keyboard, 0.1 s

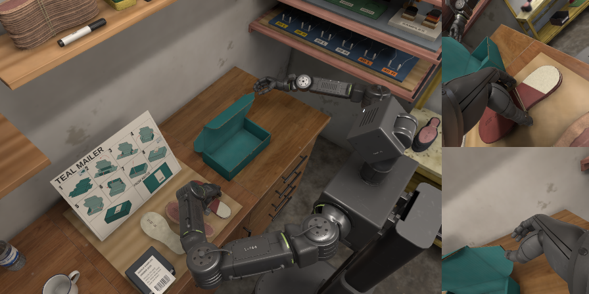R 173 986 1082, -83 34 -44, -47 0 88, 28, tips 13 19 104, 17 59 105, 4 59 105, -11 60 102, -23 62 92. L -26 1144 610, 0 100 0, -65 0 -76, 76, tips 13 5 105, 18 -83 106, 4 -84 106, -10 -84 102, -23 -82 89. Base. Camera 2082, 1 79 61, 100 -1 0

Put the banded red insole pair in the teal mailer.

R> x1
